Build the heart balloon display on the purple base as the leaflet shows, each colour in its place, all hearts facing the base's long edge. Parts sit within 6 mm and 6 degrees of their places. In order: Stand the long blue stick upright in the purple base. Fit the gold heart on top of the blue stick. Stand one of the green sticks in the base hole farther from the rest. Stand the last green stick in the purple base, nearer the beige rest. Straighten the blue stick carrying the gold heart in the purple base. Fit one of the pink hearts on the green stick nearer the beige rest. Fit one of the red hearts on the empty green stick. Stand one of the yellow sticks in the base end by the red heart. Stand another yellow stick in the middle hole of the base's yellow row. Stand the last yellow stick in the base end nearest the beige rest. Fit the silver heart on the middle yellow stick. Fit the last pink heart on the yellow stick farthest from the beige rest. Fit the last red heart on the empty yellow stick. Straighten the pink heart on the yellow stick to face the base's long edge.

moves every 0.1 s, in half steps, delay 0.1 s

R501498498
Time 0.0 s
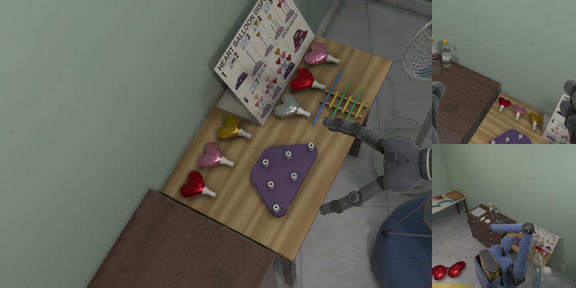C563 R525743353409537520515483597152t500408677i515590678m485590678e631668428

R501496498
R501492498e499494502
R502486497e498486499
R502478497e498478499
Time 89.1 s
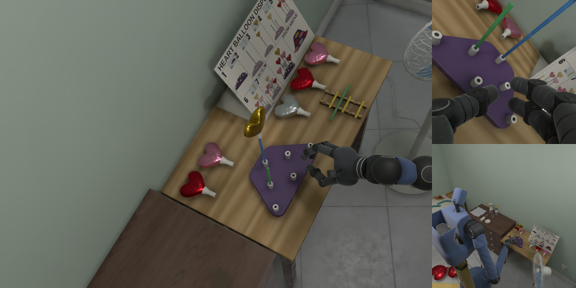C563 R520847403433563539492442581013t500481676i515517678m485517678e694802359

R538514578510482467500e492448600
R539518576508480467500
R541516577506478466500
R541518577506478466500
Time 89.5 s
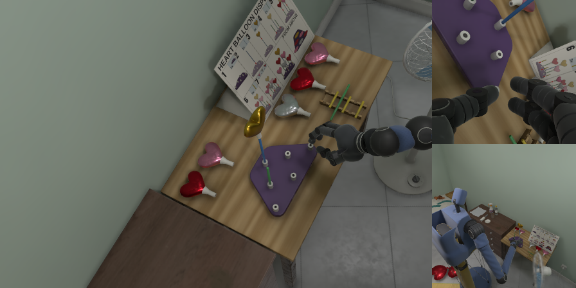C563 R529851420444575535467441574013t500481676i515517678m485517678e693792377

R540520579505476468500
R542522578502476469500e464456574
R545522577500476468500e459454573
R545522577500474468500
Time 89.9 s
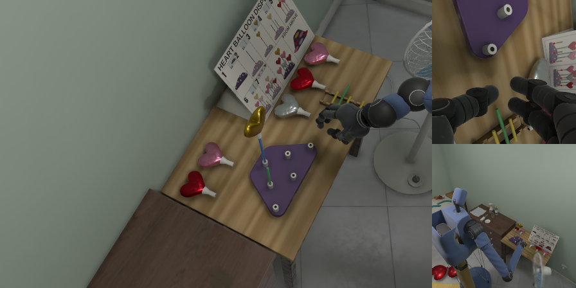C563 R538856437456585530443448564013t500481676i515517678m485517678e688782391

R540524570500474468500
R533524559500476468500
R517530538504480470500
R501536522507486476500
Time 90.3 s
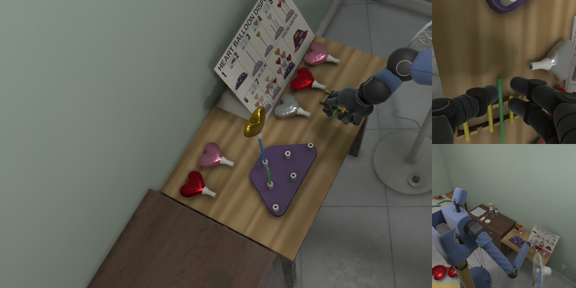C563 R545862450470592525423461551013t500481676i515517678m485517678e680776400

R494530506505492484500
R497512498502496492500
hold
hold
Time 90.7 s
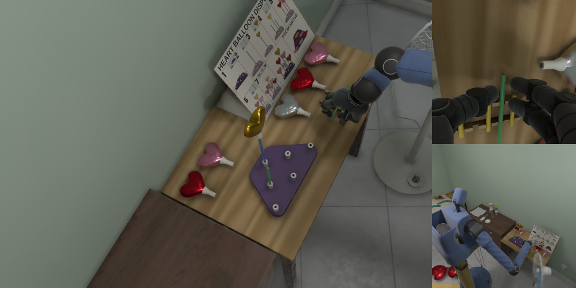C563 R544866451476593526419466547013t500481676i515517678m485517678e675777401

R497514501
R491528507
R490536508
R492530509
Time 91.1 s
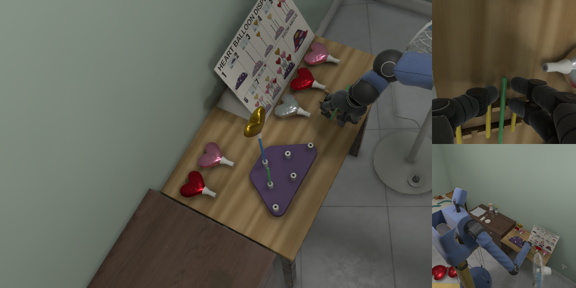C563 R543871453476594526419466547013t500481676i515517678m485517678e672779401

R495522504
R497510501
hold
Rt500499501
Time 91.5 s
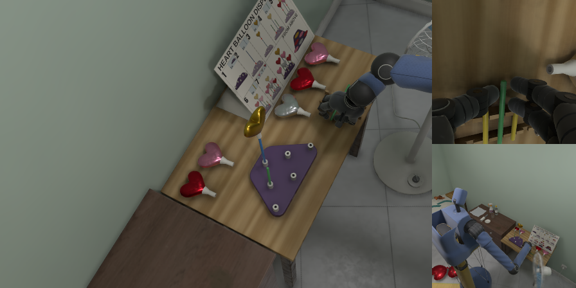C563 R542874454476594526419466547012t500482676i515517678m485517678e671780400

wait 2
Rt500504501i500494500m500495500
hold
Rt500504500i500494500m500495500
Rt500499500i500497500m500498500
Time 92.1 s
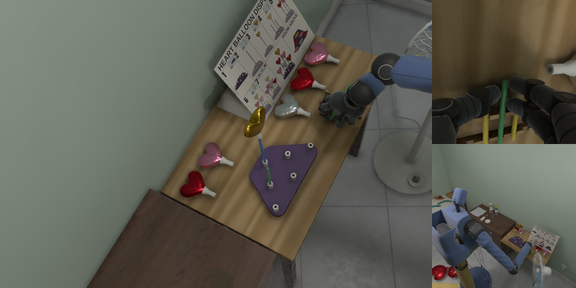C563 R542874454476594526419466547005t500486677i515514679m485514678e671780400

Rt500504498i500496498m500497498
R500500496t500509496i500493496m500494497
Rt500512495i500491496m500491496
Rm500492497
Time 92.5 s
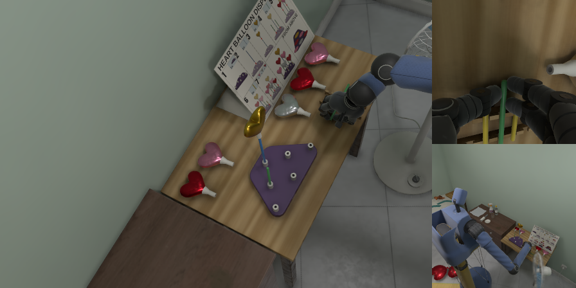C563 R542874454476593526419466547003t500486676i515512678m485512678e672780400

hold
hold
R499470497499506506500
R497442494495510513500
